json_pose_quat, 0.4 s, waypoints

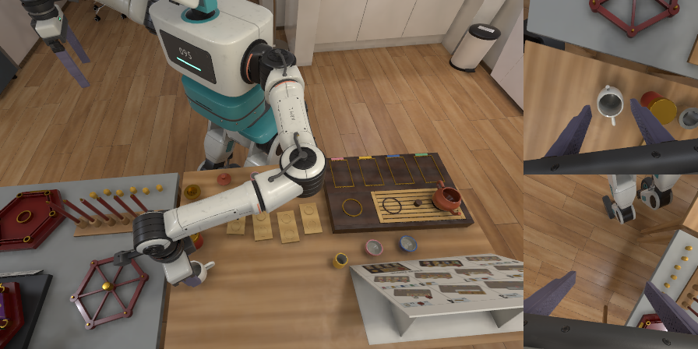R 325 -326 301, 0 0 -100, 51 86 0, 128. L 527 319 88, 0 0 -100, -39 -92 0, 72. Base. Camera 525 590 783, -41 -37 -83, -63 78 -3
{"right": {"position": [0.325, -0.326, 0.301], "rotation": [0.000, 0.263, 0.965, 0.002], "gripper": 0.128}, "left": {"position": [0.527, 0.319, 0.088], "rotation": [0.001, 0.980, -0.198, -0.002], "gripper": 0.072}, "base": [0.000, 0.000, 0.000]}

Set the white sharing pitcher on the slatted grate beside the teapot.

{"right": {"position": [0.325, -0.326, 0.300]}, "left": {"position": [0.528, 0.320, 0.044], "rotation": [0.000, 0.980, -0.198, 0.003]}}
